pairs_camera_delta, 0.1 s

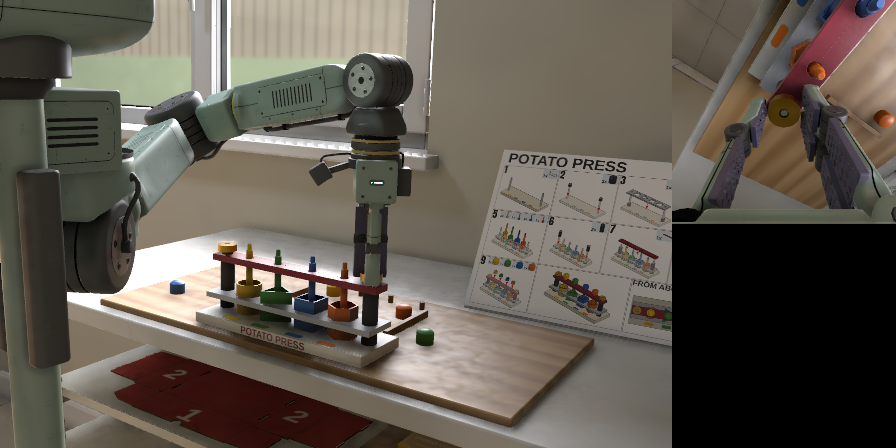R 47 58 981, -3 98 19, -2 -19 98, 33. Base. Camera 1184, 3 -98 -19

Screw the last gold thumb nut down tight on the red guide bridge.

position x=+0 y=+0 z=+0 rotation rx=+0.1 ry=+0.0 rz=+0.0 grip=+10 | base forward=+0 left=+0 turn_left=+0.0
